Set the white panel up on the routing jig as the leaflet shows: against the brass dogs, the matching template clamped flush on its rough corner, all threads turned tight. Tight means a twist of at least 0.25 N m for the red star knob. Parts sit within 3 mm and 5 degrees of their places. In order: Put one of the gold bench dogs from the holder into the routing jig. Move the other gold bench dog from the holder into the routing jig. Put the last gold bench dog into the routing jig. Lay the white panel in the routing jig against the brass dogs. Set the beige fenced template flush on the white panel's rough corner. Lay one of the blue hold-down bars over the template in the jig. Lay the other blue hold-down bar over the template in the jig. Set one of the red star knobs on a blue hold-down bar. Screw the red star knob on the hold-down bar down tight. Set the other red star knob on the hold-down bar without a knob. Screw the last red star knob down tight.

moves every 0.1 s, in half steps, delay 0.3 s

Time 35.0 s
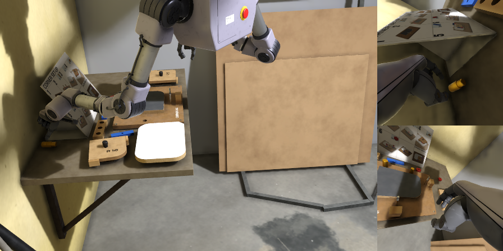C530 R491667712500600500415500553038t515520624i523573626m505574625r489540566l473538559e580646663 L340709606449586498523511403019t515477624i523429625m505457574r489460566l473462559e441648555

hold
L500500500
hold
hold
hold
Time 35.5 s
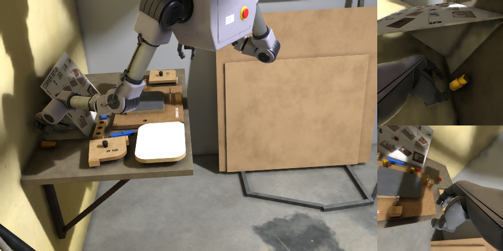C530 R491667712500600500415500553038t515520624i523573626m505574625r489540566l473538559e580646663 L337710607447585497523511403019t515477624i523429625m505457574r489460566l473462559e438647557

L498508504499508498500
L495516506499514498500
L495528506500510500500
L500538503
L503540500
L500528500t500499500i500501500
L499518498t500496500i500504500
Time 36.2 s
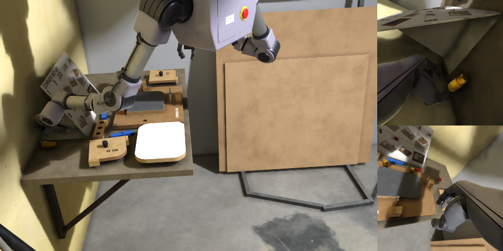C530 R491667712500600500415500553038t515520624i523573626m505574625r489540566l473538559e580646663 L336715608447585500516511402019t515477624i523429625m505457574r489460566l473462559e434644559

L500512500t499492500i499507500
Lt499491500i499510500
Lt500499500i500502500
Lt501496499i500505498m500500497r500500497l500500498
Lt502494498i500506497
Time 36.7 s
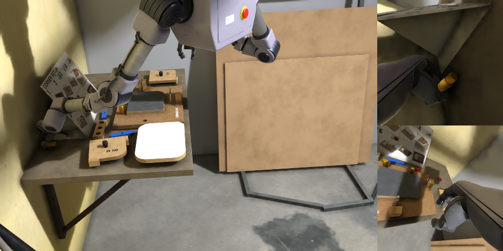C530 R491667712500600500415500553038t515520624i523573626m505574625r489540566l473538559e580646663 L336721608447585500516511402011t515472624i522434625m505457574r489460566l473462559e431642562

Lt501491498i499507498m500500497r500500497l500500497
Lm500500497r500500497
L500500500m500500497r500500497l500500498
Lm500500497r500500497l500500498
Lt501493498m500500497r500499497l500500498
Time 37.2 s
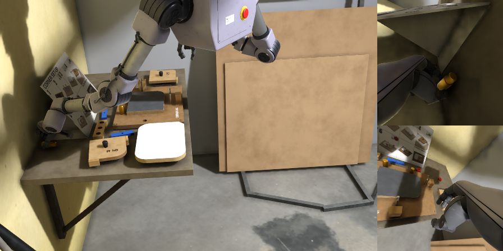C530 R491667712500600500415500553038t515520624i523573626m505574625r489540566l473538559e580646663 L336721608447585500516511402010t515471624i522436625m505457571r489460563l473462557e431642562

L506500498499502493500t501494499i499506499m500500497l500499498
L510500497499502483500t501495499m500500497r500499498l500499498
L519498495499502473500i500505499m500499498r500499499
L525498493499500466500l500499499
L527500492501500462500t502496499m500500501r500500501l500499500
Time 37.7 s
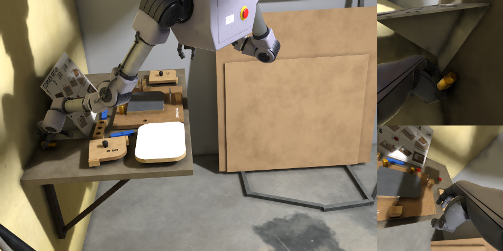C530 R491667712500600500415500553038t515520624i523573626m505574625r489540566l473538559e580646663 L337721608450587501516510402010t514470624i522436626m505456566r488459558l473462553e431642561

L525500493499500460500
L525500493499500460500l500500501
L526500495499500463500
L521500494499500470500t501496499i500504499m500500501r500500501
L515498496500500477500
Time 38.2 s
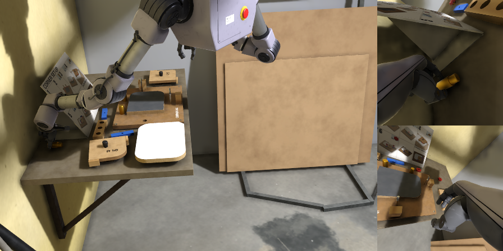C530 R491667712500600500415500553038t515520624i523573626m505574625r489540566l473538559e580646663 L345721606480598500518504402010t515471624i522436626m505456565r488458558l472461553e424637563

L509496498
L506492501
L507488499
L507482499
L510476500
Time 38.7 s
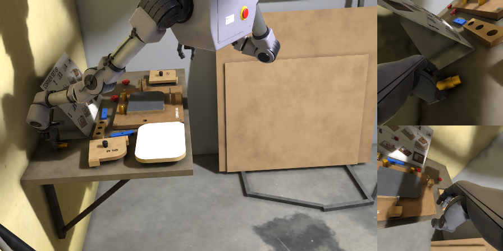C530 R491667712500600500415500553038t515520624i523573626m505574625r489540566l473538559e580646663 L350720605500600500518500402010t515471624i522436626m505456566r488458559l472461553e420633564

L516474501
L523474500
L527478499
L528484501
L528488501
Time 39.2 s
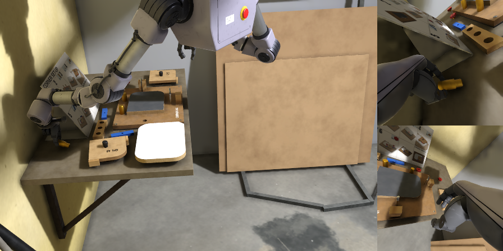C530 R491667712500600500415500553038t515520624i523573626m505574625r489540566l473538559e580646663 L353715605499600500518500402010t515471624i522436626m505456566r488458559l472461553e428641558

L530492499
L530494499
L526500500
L518502501
L509502498
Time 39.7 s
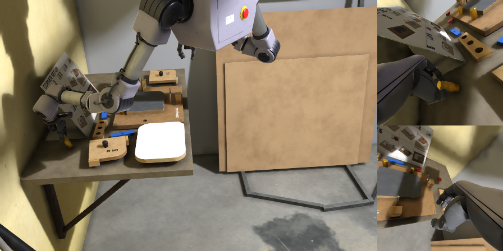C530 R491667712500600500415500553038t515520624i523573626m505574625r489540566l473538559e580646663 L361711605499600500518500402010t515471624i522436626m505456566r488458559l472461553e436646552

hold
hold
hold
L504504499t500498500i500502500
L506504498t500501500i500501500
